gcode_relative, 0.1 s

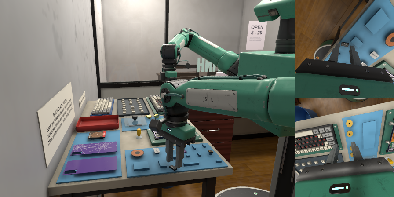R 459 -235 118, 0 0 -100, -2 100 0, 36. L 547 213 32, 1 -1 -100, 50 -87 1, 28. Base. Camera 692 735 377, -12 -95 -27, -99 13 -1

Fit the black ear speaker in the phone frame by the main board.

T2 G91 G1 X0.1 Y0.0 Z-3.0 A0.3 B0.2 C0.0 S28.3
